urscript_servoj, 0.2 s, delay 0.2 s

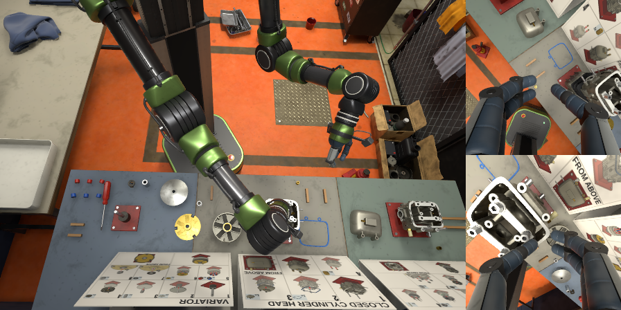R joints -9 49 41 39 -101 78, 684 -58 255, -2 0 -100, 44 -90 0, 19, tips 0 -17 144, 12 19 147, -12 19 147. L joints 10 14 105 42 -89 104, 623 225 315, 37 1 -93, 32 -94 12, 21, tips 0 20 146, 12 -18 146, -12 -18 146. Torso joints 791. Base. Camera 740 -252 1080, -34 23 -91, 48 88 4
servoj([-0.1630, 0.8505, 0.7210, 0.6750, -1.7708, 1.3617]) # right
rq_move(217) # right
set_thumb([0.000, -0.017, 0.144]) # right
set_index([0.012, 0.019, 0.147]) # right
set_middle([-0.012, 0.019, 0.147]) # right
servoj([0.1669, 0.2475, 1.8301, 0.7379, -1.5456, 1.8089]) # left
rq_move(213) # left
set_thumb([0.000, 0.020, 0.146]) # left
set_index([0.012, -0.018, 0.146]) # left
set_middle([-0.012, -0.018, 0.146]) # left
set_torso([0.791])
set_base([0.000, 0.000, 0.0000])

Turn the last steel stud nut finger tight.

servoj([-0.1651, 0.8626, 0.7042, 0.6810, -1.7365, 1.3547]) # right
rq_move(167) # right
set_thumb([0.000, -0.040, 0.148]) # right
set_index([0.012, 0.020, 0.147]) # right
servoj([0.1682, 0.2400, 1.8469, 0.7392, -1.5503, 1.8122]) # left
set_thumb([0.000, 0.019, 0.145]) # left
set_middle([-0.012, -0.018, 0.147]) # left
set_base([0.001, 0.001, 0.0036])
